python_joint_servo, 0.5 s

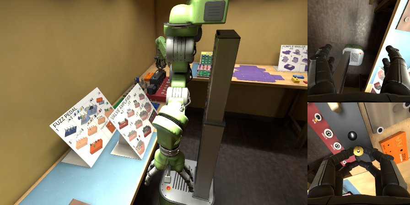R joints 53 17 36 65 109 158 82, 377 -598 188, -1 -3 -100, 91 -41 0, 19, tips 18 -18 146, 18 17 147, -18 7 143, -18 -7 143. L joints 96 -29 89 53 118 151 -151, 45 573 204, 0 0 -100, 99 12 0, 126, tips 18 74 147, 18 -74 147, -18 -74 147, -18 74 147. Torso joints 838. Base. Camera -24 904 722, 27 -81 -51, -96 -29 -4
right.servo_j([0.919, 0.296, 0.630, 1.127, 1.909, 2.758, 1.425])
right.gripper.move(0.019)
right.move_thumb(0.018, -0.018, 0.146)
right.move_index(0.018, 0.017, 0.147)
right.move_middle(-0.018, 0.007, 0.143)
right.move_ring(-0.018, -0.007, 0.143)
left.servo_j([1.668, -0.499, 1.554, 0.932, 2.056, 2.629, -2.638])
left.gripper.move(0.126)
left.move_thumb(0.018, 0.074, 0.147)
left.move_index(0.018, -0.074, 0.147)
left.move_middle(-0.018, -0.074, 0.147)
left.move_ring(-0.018, 0.074, 0.147)
torso.move(0.838)
base.move(0.000, 0.000, 0.000)

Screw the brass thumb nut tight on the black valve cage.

right.servo_j([0.918, 0.223, 0.723, 1.105, 1.783, 2.895, 2.435])
right.gripper.move(0.004)
right.move_thumb(0.018, -0.007, 0.142)
right.move_index(0.018, 0.002, 0.141)
right.move_middle(-0.018, 0.003, 0.141)
right.move_ring(-0.018, -0.004, 0.141)
left.servo_j([1.668, -0.498, 1.554, 0.931, 2.056, 2.629, -2.638])
